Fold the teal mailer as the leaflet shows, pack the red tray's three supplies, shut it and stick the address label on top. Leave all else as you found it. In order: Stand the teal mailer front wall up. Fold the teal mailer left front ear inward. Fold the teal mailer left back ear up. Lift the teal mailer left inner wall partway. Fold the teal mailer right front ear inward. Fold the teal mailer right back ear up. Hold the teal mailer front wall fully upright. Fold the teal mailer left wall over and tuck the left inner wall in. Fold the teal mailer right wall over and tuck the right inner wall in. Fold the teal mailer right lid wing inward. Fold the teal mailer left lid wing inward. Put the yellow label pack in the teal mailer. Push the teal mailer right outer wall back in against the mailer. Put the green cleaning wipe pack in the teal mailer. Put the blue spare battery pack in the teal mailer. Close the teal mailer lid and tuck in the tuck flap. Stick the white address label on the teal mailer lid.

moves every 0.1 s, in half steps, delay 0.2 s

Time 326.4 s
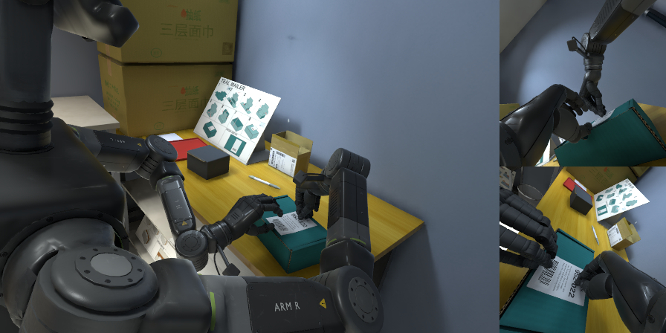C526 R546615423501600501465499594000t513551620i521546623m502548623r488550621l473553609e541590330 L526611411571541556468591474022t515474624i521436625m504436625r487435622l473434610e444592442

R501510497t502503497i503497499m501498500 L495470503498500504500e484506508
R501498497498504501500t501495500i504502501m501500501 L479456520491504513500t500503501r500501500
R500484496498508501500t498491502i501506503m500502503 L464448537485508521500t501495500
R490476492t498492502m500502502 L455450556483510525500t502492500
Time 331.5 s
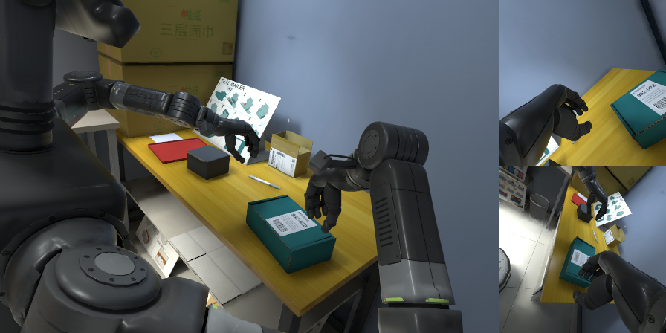C526 R543585376500600500468500595031t515524624i521570625m504570626r487570622l473572609e551583293 L506588451539591517417542464019t515471624i521436625m504436625r487436622l473434610e393556462

hold
R499498498
hold
hold
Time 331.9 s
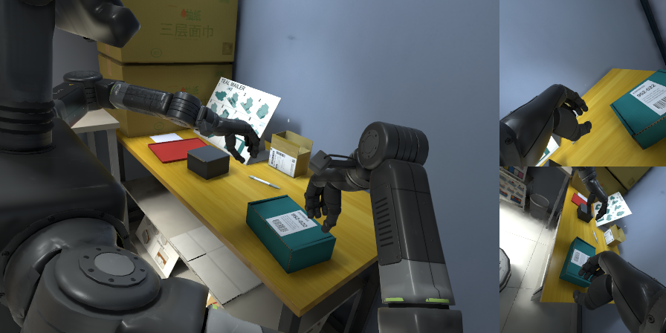C526 R543585376500600500468500595031t515524624i521570625m504570626r487570622l473572609e551583293 L506588451539591517417542464019t515471624i521436625m504436625r487436622l473434610e393556462

hold
hold
hold
hold
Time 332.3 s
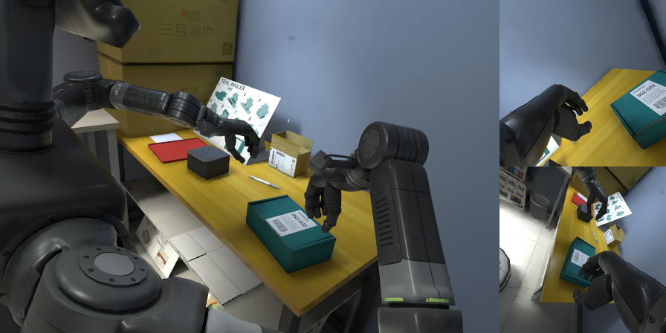C526 R543585376500600500468500595031t515524624i521570625m504570626r487570622l473572609e551583293 L506588451539591517417542464019t515471624i521436625m504436625r487436622l473434610e393556462

done
